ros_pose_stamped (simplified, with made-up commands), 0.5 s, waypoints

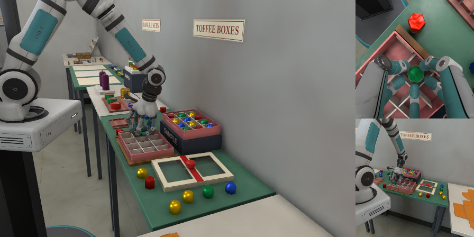R 403 212 47, -29 9 -95, 91 34 -25, 37, tips 0 -27 146, 26 -8 146, 16 22 146, -16 21 146, -25 -8 146. Base. Camera 631 -783 473, -6 94 -34, 100 8 3
pose: {position: {x: 0.4028, y: 0.2121, z: 0.0466}, orientation: {x: -0.573, y: -0.804, z: 0.050, w: 0.147}}
gripper: {position: 0.0373}
thumb: {thumb_x: 0.0000, thumb_y: -0.0266, thumb_z: 0.1460}
index: {index_x: 0.0255, index_y: -0.0084, index_z: 0.1464}
middle: {middle_x: 0.0159, middle_y: 0.0219, middle_z: 0.1462}
ring: {ring_x: -0.0156, ring_y: 0.0211, ring_z: 0.1462}
little: {little_x: -0.0251, little_y: -0.0079, little_z: 0.1464}
base: {forward: 0.0000, left: 0.0000, turn_left: 0.000}

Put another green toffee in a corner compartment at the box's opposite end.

pose: {position: {x: 0.4490, y: 0.1577, z: 0.0820}, orientation: {x: -0.574, y: -0.804, z: 0.049, w: 0.146}}
gripper: {position: 0.0413}
thumb: {thumb_x: 0.0000, thumb_y: -0.0286, thumb_z: 0.1460}
index: {index_x: 0.0270, index_y: -0.0084, index_z: 0.1464}
middle: {middle_x: 0.0169, middle_y: 0.0229, middle_z: 0.1462}
ring: {ring_x: -0.0167, ring_y: 0.0233, ring_z: 0.1462}
little: {little_x: -0.0271, little_y: -0.0089, little_z: 0.1464}
base: {forward: 0.0006, left: 0.0005, turn_left: 0.000}
